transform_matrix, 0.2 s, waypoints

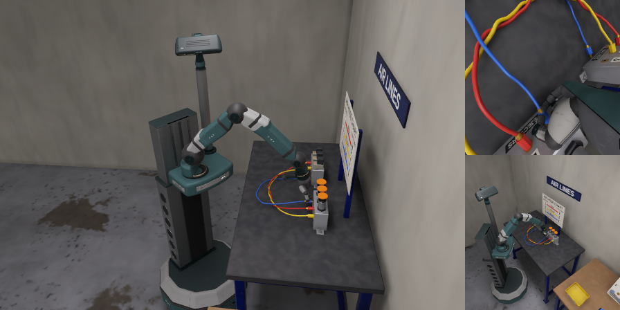R 555 317 45, 66 -24 -71, -44 64 -63, 2, tips 18 35 105, 19 58 108, 6 45 63. Base. Camera 1401 -788 1190, -67 52 -53, 63 77 -5
matrix: -0.606 -0.445 0.660 0.555 -0.732 0.636 -0.243 0.317 -0.312 -0.630 -0.711 0.045; gripper: 0.002; thumb: 0.018 0.035 0.105; index: 0.019 0.058 0.108; middle: 0.006 0.045 0.063
base: 0.000 0.000 0.000

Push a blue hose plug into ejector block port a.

matrix: -0.598 -0.442 0.668 0.569 -0.734 0.636 -0.236 0.326 -0.320 -0.632 -0.706 0.050; gripper: 0.000; thumb: 0.021 0.053 0.095; index: 0.023 0.037 0.093
